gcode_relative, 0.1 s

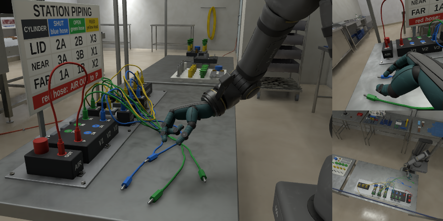R 397 -90 103, 23 79 -57, 95 -31 -5, 11, tips 13 22 104, 13 56 105, 6 36 62. Base. Camera 297 477 357, 19 -93 -31, -98 -20 0

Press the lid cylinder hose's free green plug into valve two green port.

G91 G1 X0.3 Y-0.2 Z-12.3
